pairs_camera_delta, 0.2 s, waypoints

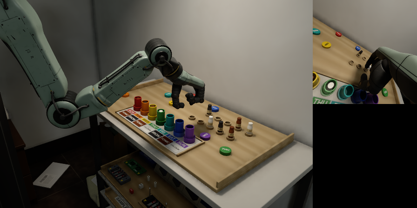R 113 11 972, 4 89 45, 88 -24 41, 11, tips 22 35 129, 23 78 130, 8 52 89, -14 49 79. Base. Camera 528, 0 -91 -43

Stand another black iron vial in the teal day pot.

position x=+46 y=+7 z=-14 rotation rx=+0.1 ry=+0.4 rz=-0.3 grip=+1 thumb thumb_x=+0 thumb_y=-1 thumb_z=-1 index index_x=+0 index_y=+0 index_z=+0 middle middle_x=+0 middle_y=+0 middle_z=+0 ring ring_x=+0 ring_y=+0 ring_z=+0 | base forward=+0 left=+0 turn_left=+0.0
